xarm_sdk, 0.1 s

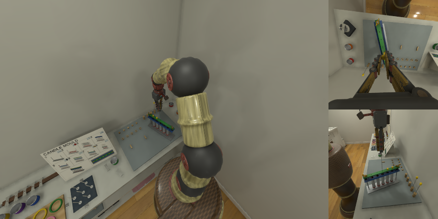R 538 -185 386, 0 -1 -100, -13 99 -1, 11. Base. Camera 40 143 1057, 52 -39 -76, -60 -80 0
arm.set_servo_cartesian([538.4, -184.7, 385.8, -179.7, -0.1, -172.3])
arm.set_gripper_position(74)
base.move(0.0, 0.0, 0.0)

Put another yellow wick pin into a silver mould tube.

arm.set_servo_cartesian([538.7, -184.4, 378.4, -179.7, -0.1, -172.3])
arm.set_gripper_position(56)
base.move(-0.1, -0.1, 0.0)
